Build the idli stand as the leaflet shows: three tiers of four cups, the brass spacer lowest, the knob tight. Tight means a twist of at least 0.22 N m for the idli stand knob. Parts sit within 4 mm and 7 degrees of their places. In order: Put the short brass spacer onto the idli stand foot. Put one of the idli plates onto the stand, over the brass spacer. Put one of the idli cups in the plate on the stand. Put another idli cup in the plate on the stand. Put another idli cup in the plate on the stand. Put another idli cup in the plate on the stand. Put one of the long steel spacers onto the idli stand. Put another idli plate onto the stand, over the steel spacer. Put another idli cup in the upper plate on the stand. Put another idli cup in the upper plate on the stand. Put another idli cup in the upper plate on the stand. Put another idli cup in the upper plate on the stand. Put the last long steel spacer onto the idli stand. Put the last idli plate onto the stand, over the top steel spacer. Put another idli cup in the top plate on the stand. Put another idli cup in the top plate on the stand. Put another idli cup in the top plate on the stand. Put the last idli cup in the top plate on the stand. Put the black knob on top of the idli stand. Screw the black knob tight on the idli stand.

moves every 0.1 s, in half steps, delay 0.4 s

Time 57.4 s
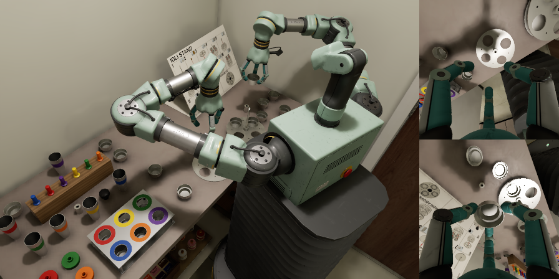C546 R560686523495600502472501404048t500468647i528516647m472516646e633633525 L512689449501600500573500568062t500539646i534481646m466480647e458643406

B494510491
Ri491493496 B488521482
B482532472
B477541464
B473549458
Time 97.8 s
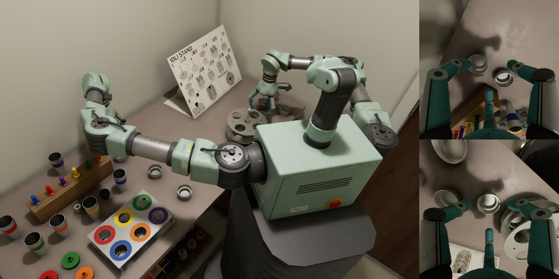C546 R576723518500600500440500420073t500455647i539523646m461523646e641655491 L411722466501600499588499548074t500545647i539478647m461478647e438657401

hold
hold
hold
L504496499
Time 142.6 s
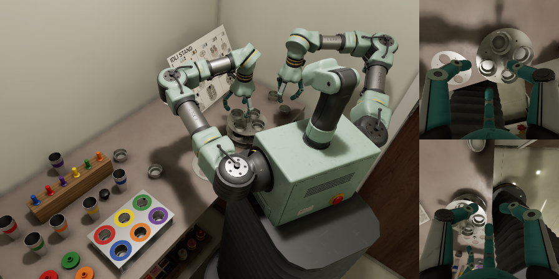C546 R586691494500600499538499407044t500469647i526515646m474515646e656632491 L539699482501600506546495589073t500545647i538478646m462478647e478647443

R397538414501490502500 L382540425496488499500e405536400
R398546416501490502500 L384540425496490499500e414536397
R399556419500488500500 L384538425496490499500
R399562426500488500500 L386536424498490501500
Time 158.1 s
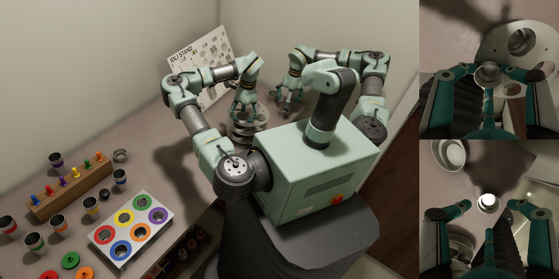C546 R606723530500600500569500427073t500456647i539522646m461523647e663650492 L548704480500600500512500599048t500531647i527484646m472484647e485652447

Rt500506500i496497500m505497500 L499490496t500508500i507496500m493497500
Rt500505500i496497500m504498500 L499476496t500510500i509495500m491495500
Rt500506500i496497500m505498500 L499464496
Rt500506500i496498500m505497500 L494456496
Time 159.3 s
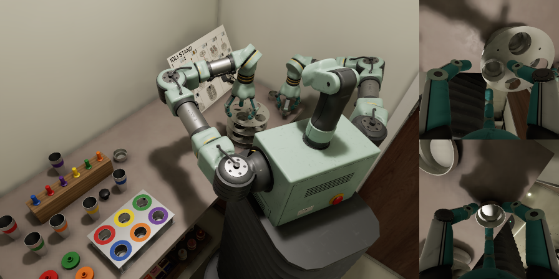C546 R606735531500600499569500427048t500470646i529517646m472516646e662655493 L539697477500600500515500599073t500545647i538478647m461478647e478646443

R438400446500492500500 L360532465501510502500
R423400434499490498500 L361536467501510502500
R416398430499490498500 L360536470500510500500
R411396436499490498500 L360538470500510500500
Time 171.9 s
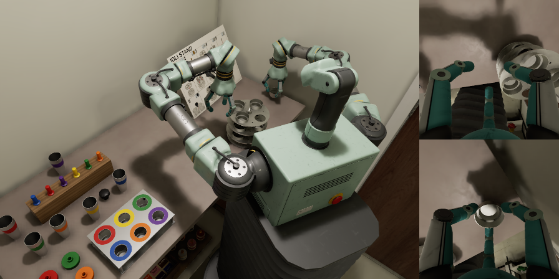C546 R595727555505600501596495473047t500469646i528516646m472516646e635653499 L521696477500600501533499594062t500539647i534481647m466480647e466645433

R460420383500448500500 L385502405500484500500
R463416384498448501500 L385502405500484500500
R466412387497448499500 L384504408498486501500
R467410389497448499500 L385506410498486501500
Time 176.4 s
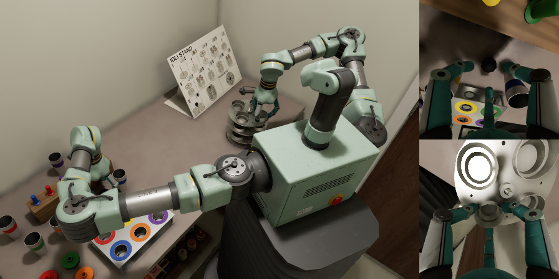C546 R566704483501600506553495585047t500469646i528516646m472516646e633630495 L422725406500600500485500599062t500539647i534481647m466480647e440659338

Rt500498500i501501500m499501500 L497540499t500495500i496502500
Rt500497500i502501500m498501500 L500544500t500495500i496502500m505503500
R504496499t500496500i503502500m497502500 L502540499t500495500i496502500m505503500
R504490499t500494500i505503500m495503500 L504528499501500502500t500495500i496503500m505503500
R504478499i503502500m497502500 L504516499t500495500i496503500m505503500
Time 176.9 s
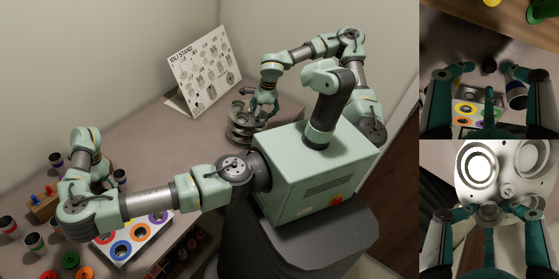C546 R566704483500600506553495585049t500468647i529516647m471517647e633630495 L421727405500600500485500599054t500535646i531482647m470482647e440659338

R504464499 Lt500495500i496503500m505503500
R508454499498500501500 Lt500495500i496502500m505503500
R518448502 Lt500495500i496502500m505503500
R544452505 Lt500495500i496502500m505503499
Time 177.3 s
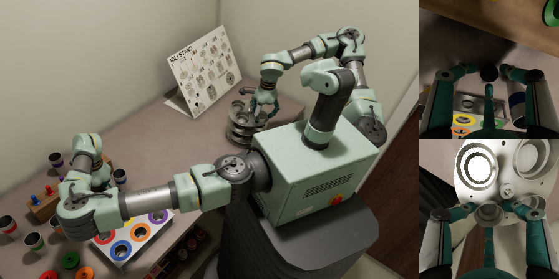C546 R566703483501600506553495585058t500463647i533518647m467519647e633629495 L421734406500600500485500599043t500529646i527485647m475485647e440659339

R574458510497500499500 Lt500501500i496502500m501501499
R607468513 Lt500498499i497502499m504503498
R626476514496500499500e628496465 L504494499t500493497i491505496m510507495
R639484514e641506456 L501482497t500489496i489506495m514508494
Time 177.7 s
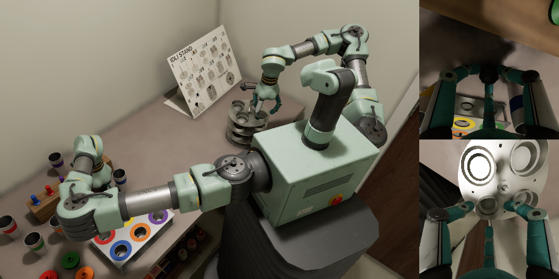C546 R567697483500600505553495585061t500461647i533519647m467519647e637625493 L421735406500600500485500599033t500524647i523487647m480488647e440660339

R643488513496500501500e642516447 L502462499500498500500i489506495
R645492512e640524439 L502432499500486500500m512507495
R644492510496500499500 L505404502500474500500
R637490508 L512380509500462500500
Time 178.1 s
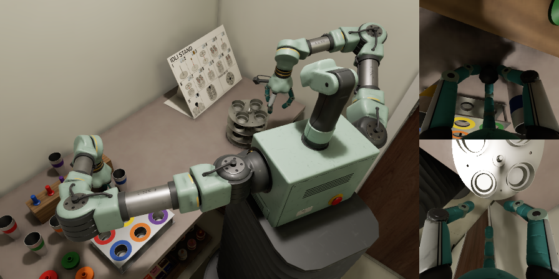C546 R583692485501600504553496585061t500461647i533519647m467519647e656624488 L421735406500600500485500599031t500523647i521488646m481489647e440660339

R624488509496500499500 L520368514500458500500
R602490506 L533366526500456500500t500490496i488507495m513507494
R576492505497500499500 L548370538500456500500t500489495i487508494m514508493
R547494502497500499500 L566386553500456500500t500487495i485509493m516509492
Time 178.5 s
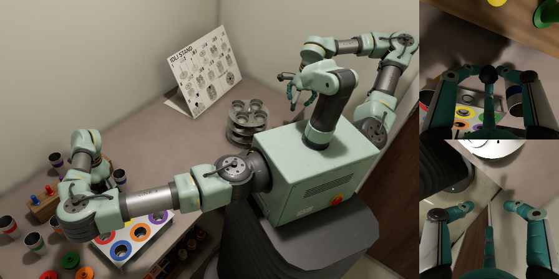C546 R606690488500600502553498585061t500461647i533519647m467519647e679628478 L421724406500600500477500597030t500522646i521488646m481489647e440658338

L581404566500456500500t500487494i484509492m517510491e487468575
L595426574500456500500
L605442579499456498500
L613456578499456498500t500492497i489506495m511507495
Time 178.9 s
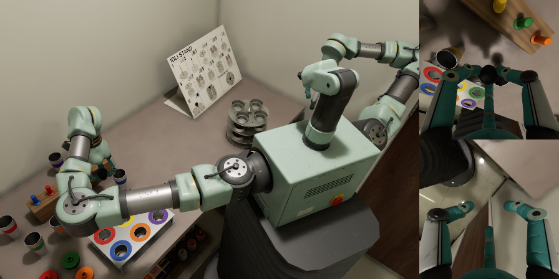C546 R622689489500600500552500585061t500461647i533519647m467519647e690633470 L426703410500600501455499589030t500522646i521488646m481489647e438656343

L618464579500454500500
L620472580500454500500
L622478579500454500500
L622482579499456498500t500490496i488507494m512508494
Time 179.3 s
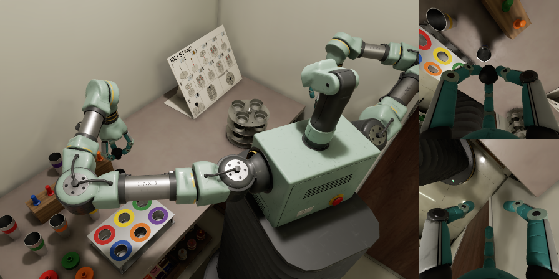C546 R623689489500600499552500585061t500461647i533519647m467519647e691634469 L441692423500600500434499575029t500522646i521488646m482489647e436651356

L623486577499456498500t500489495i487508493m514509493
L623488577502456499500t500490496i488507495m512507494
L623490577502454499500t500491496i490506495
L623492577502454499500m512507495
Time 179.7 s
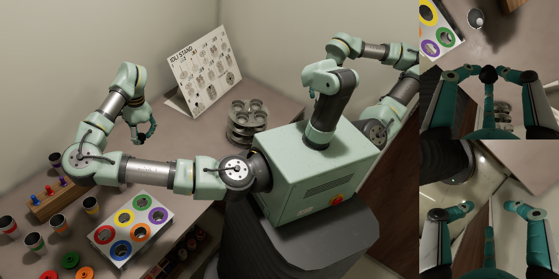C546 R623689489500600499553500585061t500461647i533519647m467519647e691634469 L460688436499600500418499557030t500522646i521488646m481489647e436648375

L625494576501454497500
L624496574499456498500
L624498574500456500500
L624500574500456500500
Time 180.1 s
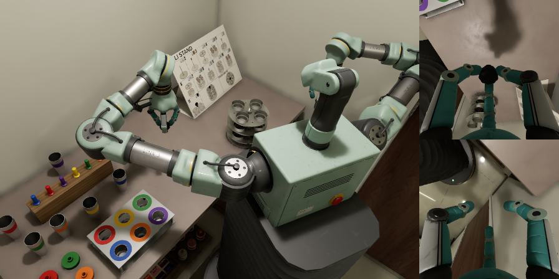C546 R624689489500600499553500585061t500461647i533519647m467519647e691634469 L479686449499600500406499535030t500522646i521488646m481489647e441648397

L624504572502454499500
L626506572502454499500e592504607
L626506572502456499500
L626508572502456499500
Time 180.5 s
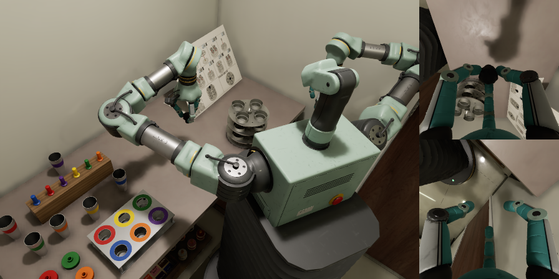C546 R624689489500600499553500585061t500461647i533519647m467519647e691634469 L499686461500600499401500512030t500522646i521488646m481489647e452649418

L625508570502456499500e607498585
L625510570502456499500
L622508569502456499500t500490496i488507495m512508494
L618508564502456499500t500489496i487508494m514509493
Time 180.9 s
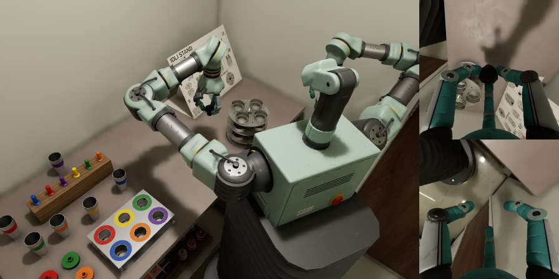C546 R624689489500600499553500585061t500461647i533519647m467519647e691634469 L519687474500600500401499487030t500522646i521488646m481489647e468649435

L611506560502456499500t500490496i488507495m512508494e614496552
L594504549502454499500t500489496i487508494m514508493e599492539
L573500538502458499500t500488495i485509493m516509492e583494530
L546498522502468499500t500487495m516510492
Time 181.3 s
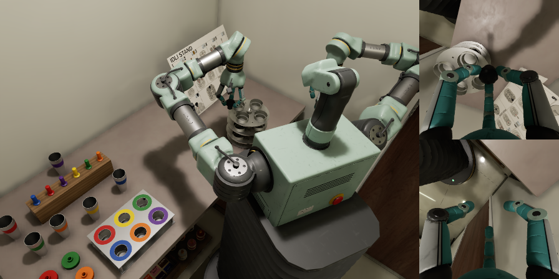C546 R624689489500600499553500585061t500461647i533519647m467519647e691634469 L539689486500600500407499463030t500522646i521488646m481489647e486649448

Lt500491497i489506496m511507495
L507498502
Lt500491496
hold
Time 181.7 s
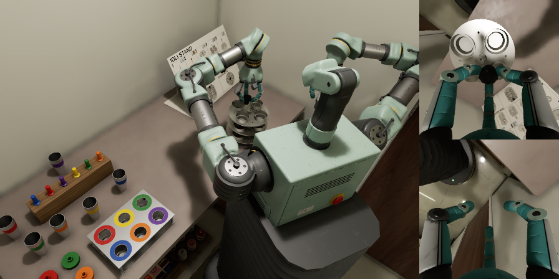C546 R624689489500600499553501585061t500461647i533519647m467519647e691634469 L553690494499600500418499442029t500522646i521488646m482489647e500648453

hold
hold
hold
R497496497 L496498495
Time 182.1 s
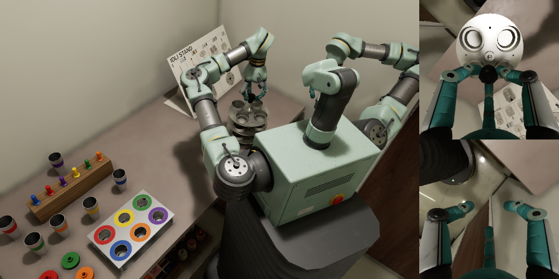C546 R624689489500600499552500585061t500461647i533519647m467519647e691633469 L555690495500600500422500438030t500522646i521488646m482489647e501649454

L495498493
hold
hold
hold
hold
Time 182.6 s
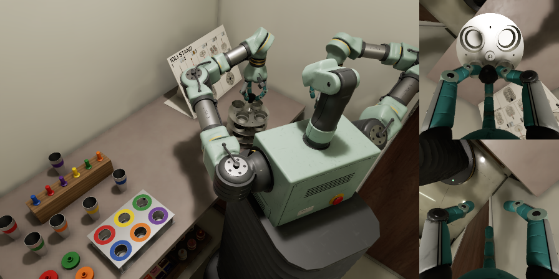C546 R624689489500600499553501585061t500461647i533519647m467519647e691633469 L555690495500600500422500438030t500522646i521488646m481489647e501649454

L499502490
L498508482
L498512477499500498500
L498514477
L498512482
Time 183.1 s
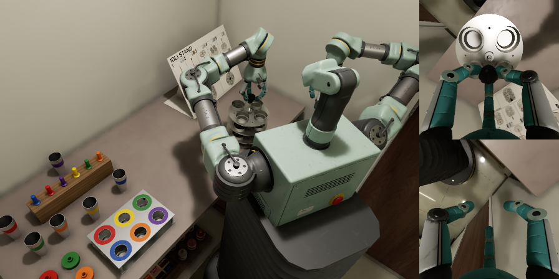C546 R624689489500600499553501585061t500461647i533519647m467519647e691633469 L555690494500600500422500438030t500522646i521488646m481489647e500649453

L498510488
L499510492
L500510494
L499510496
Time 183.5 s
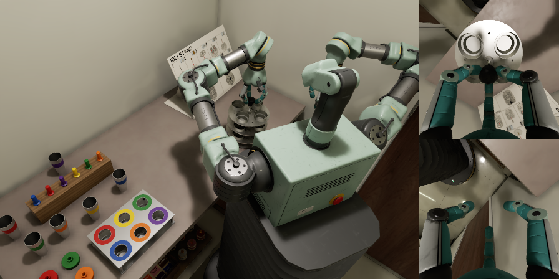C546 R623689489500600499553501585061t500461647i533519647m467519647e691633469 L555692492500600500422500438030t500522646i521488646m481489647e498652453

L499510496
hold
hold
hold
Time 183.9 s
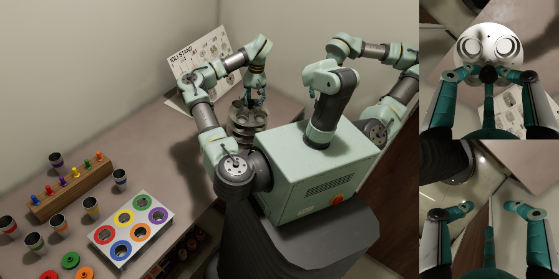C546 R624689489500600499553501585061t500461647i533519647m467519647e691633469 L555695491500600500422500438030t500522646i521488646m481489647e498653453

hold
L499498496500510500500
L499500498500524500500
L499500498500550500500
L499502498500578500500
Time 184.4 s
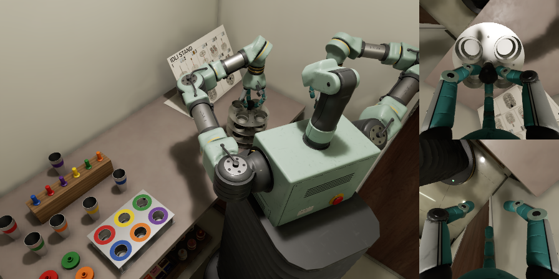C546 R624689489500600499553501585061t500461647i533519647m467519647e691633469 L555696491500600500422500438030t500522646i521488646m481489647e498654453

L499500498500600500500
L499498498502612499500
L499496498502616499500i488508494m512508494
L499498498502618499500i489508494m512507494
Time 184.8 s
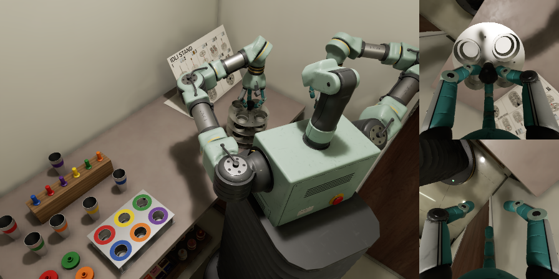C546 R624689489500600499553501585061t500461647i533519647m467519647e691633469 L555696491500600500410500457030t500522646i521488646m481489647e498652453

L499500498500618500500i488508494
L499502498500618500500
L499502498500618500500i489507495
L501502497500618500500
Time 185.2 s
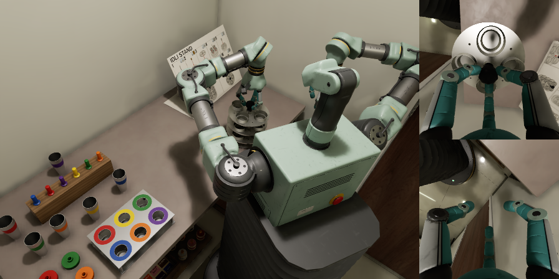C546 R624689489500600499553501585061t500461647i533519647m467519647e691633469 L555696491500600500402500517030t500522646i521488646m481489647e497648452

L501500497500620500500t500489496i487509494m514508494
L501500497500620500500t500488495i486510493m516509492
L501500496500620500500i485511492m517510492
L501500496502618499500
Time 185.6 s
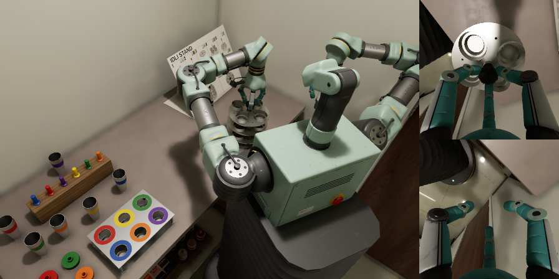C546 R624689489500600499553500585061t500461647i533519647m467519647e690633469 L555697491500600500438500579030t500522646i521488646m481489647e497644452

L501500496502618499500t500488495
L499500496500618500500
L499500496500620500500
L499500496500620500500
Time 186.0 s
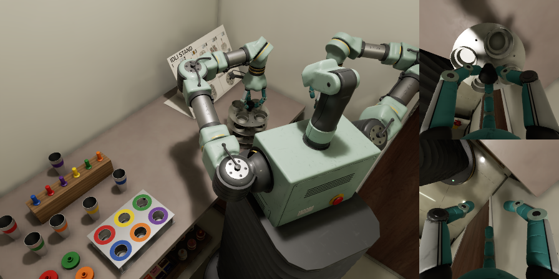C546 R623689489500600499553500585061t500461647i533519647m467519647e690633469 L556697491500600500491500600029t500522646i521488646m482489647e497640451

L499500496500620500500
L499500496500620500500
L499500496502618499500
L499500496502618499500
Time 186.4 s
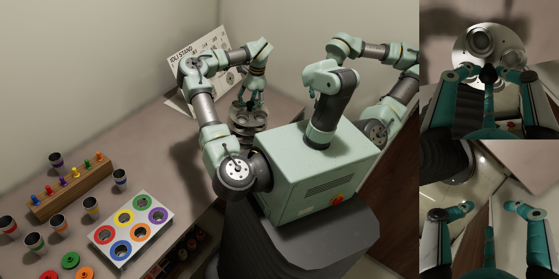C546 R624689489500600499553500585061t500461647i533519647m467519647e691633469 L556697491500600500553500585029t500522646i521488646m481489647e498636450

L499500496500618500500
L499500496500620500500
L499498496500620500500
L499500496500620500500
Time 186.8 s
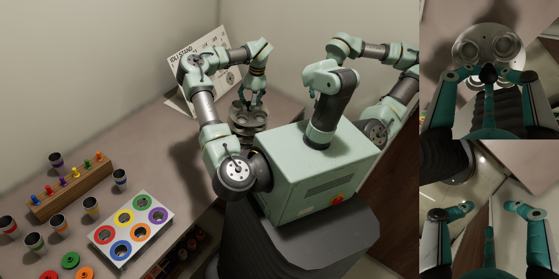C546 R623689489500600499553500585061t500461647i533519647m467519647e691633469 L555697490500600500596500527029t500522646i521488646m481489647e498633449

L499500496500620500500
L499500496500620500500
L497498497500620500500
L497500497499618498500
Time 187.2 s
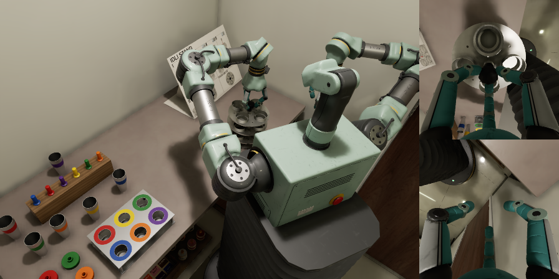C546 R623689489500600499553501585061t500461647i533519647m467519647e691633469 L555697490500600500596500471029t500522646i521488646m481489647e498631449

L497500497499618498500
L497500497502618499500t500489496i487510494m515508493
L499500496502620499500t500487495i485510493m517508492
L499498498500616500500
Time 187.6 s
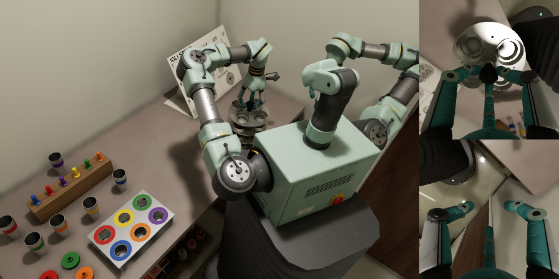C546 R624689489500600499553501585061t500461647i533519647m467519647e691633469 L555697490500600500558500419029t500522646i521488646m481489647e499629448

L499500498500586500500i485510492
L499500498500550500500
hold
L499498496500508500500
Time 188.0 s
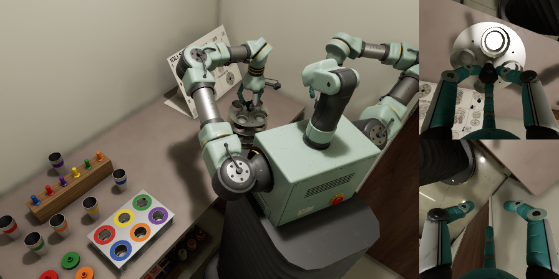C546 R624689489500600499553501585061t500461647i533519647m467519647e691633469 L555697491500600500497500400029t500522646i521488646m482489647e499627448

hold
hold
Lt500490496i487509494m514508494
L501498496500498500500t500494498i493505497m508504497
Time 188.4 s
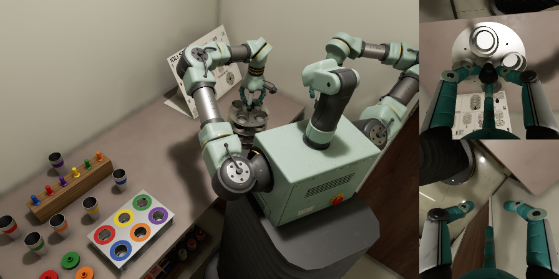C546 R624689489500600499553500585061t500461647i533519647m467519647e691633469 L555697491500600500475500403029t500522646i521488646m482489647e499627448

L501494497500492500500t500499500i499501500m501500500
L502494499500486500500t500501500i501499500m499499500
L502494499500476500500t500503500i502499500m498499500
L501494497502454499500t500503499i503498499m497499499
L501496497502416499500
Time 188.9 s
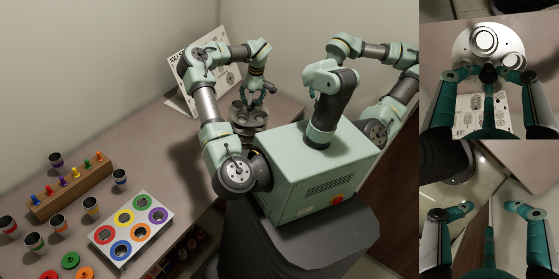C546 R623689489500600499553501585061t500461647i533519647m467519647e691633469 L555697491500600500476500403030t500522647i522488646m481488647e499627448

L499496496500384500500i500499500
L499498496499362498500t500501500m498499500
L497498497500354500500
L499498498500350500500
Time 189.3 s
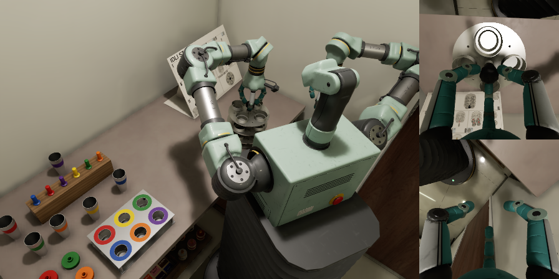C546 R624689489500600499553501585061t500461647i533519647m467519647e691633469 L555696491500600500498500400037t500526646i524487646m478487647e500627448

L499498496500350500500t500501500e498520507
L499498496500348500500m499500500
L499498496500348500500i501500500
L499496498500348500500
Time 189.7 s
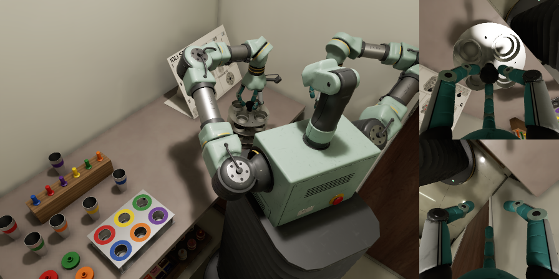C546 R623689489500600499553500585061t500461647i533519647m467519647e691633469 L555696491500600500568500427038t500527646i524486646m477486647e499628448

L499496496500350500500
L499498496500350500500
L499498496500350500500
L499498496500348500500
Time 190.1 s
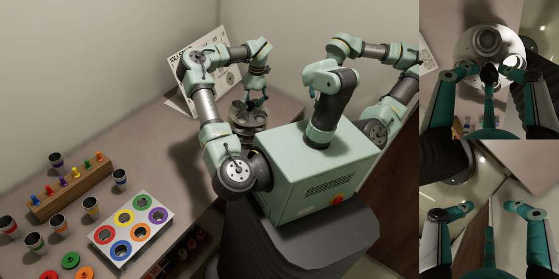C546 R623689489500600499553500585061t500461647i533519647m467519647e691633469 L555696491500600500600500501039t500527646i524486646m476486647e499631449

L499498498500348500500
L499498496500348500500
L499498496500350500500e501526508
L499496496500350500500
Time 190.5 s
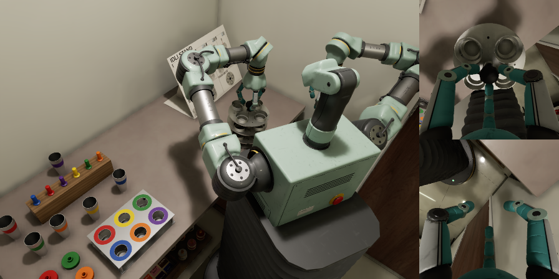C546 R624689489500600499553501585061t500461647i533519647m467519647e691633469 L555696491500600500567500574040t500527646i524486646m476486647e498633449

L499496496500350500500
L499498496500348500500
L499498498500348500500
L499498496498348501500
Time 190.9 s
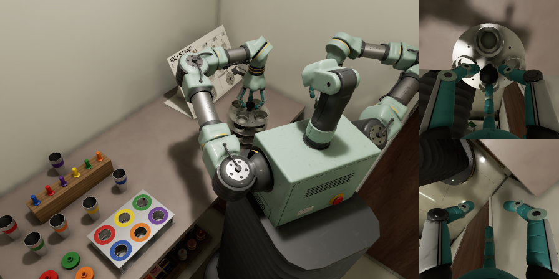C546 R624689489500600499553501585061t500461647i533519647m467519647e691633469 L555696491500600500490500600040t500527646i524486646m476486647e497636450

L499498498500350500500
L499498498500350500500e503534508
L501498496500350500500
L499498496500348500500
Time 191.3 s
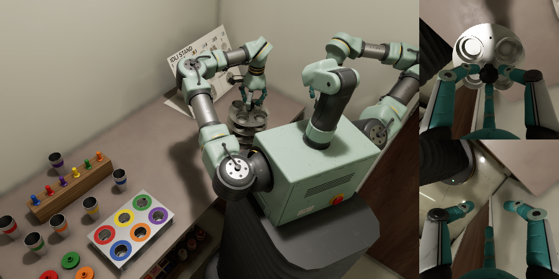C546 R624689489500600499553501585061t500461647i533519647m467519647e691633469 L555696491500600500420500560040t500527646i524486646m476486647e497639451

L499498496500348500500
L499498496500348500500
L499498496500370500500
L499496496500414500500
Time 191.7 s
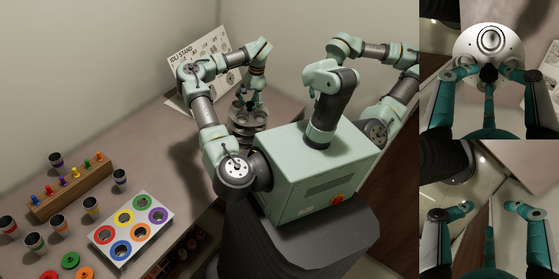C546 R624689489500600499553501585061t500461647i533519647m467519647e691633469 L555696491500600500402500482040t500527646i524486646m476486647e497644452

hold
hold
hold
hold
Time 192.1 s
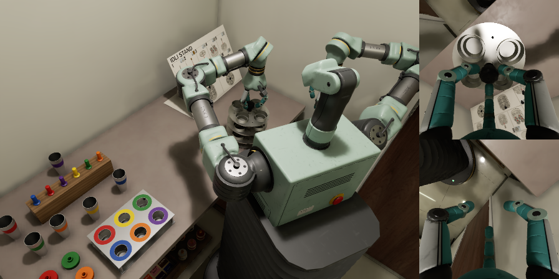C546 R624689489500600499553501585061t500461647i533519647m467519647e691633469 L555696491500600500438500421040t500527646i524486646m476486647e497648452

L499498498500504500500t500498500i498501500m503501500
L499500498500510500500t500496500i496502500m504502500
L499500498500520500500m504502500
L499498498500534500500t500496500i496502500m504503500
L499498498502568499500t500501500i496502500m504503500
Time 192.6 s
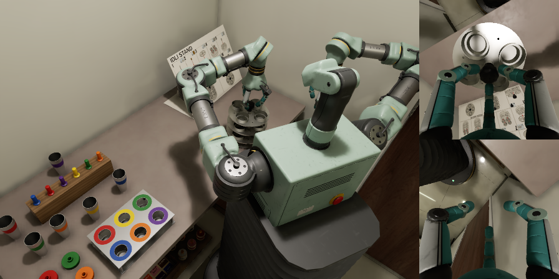C546 R624689489500600499553501585061t500461647i533519647m467519647e691633469 L555696491500600500444500417040t500527646i524486646m476486647e497648452

L499498498502604499500i501500500m501500500
L499498498502632499500t500495498i495504498m507503497
L499498496500644500500t500488496i489508494m512505494
L499498496500650500500t500486495i484510492m516509492
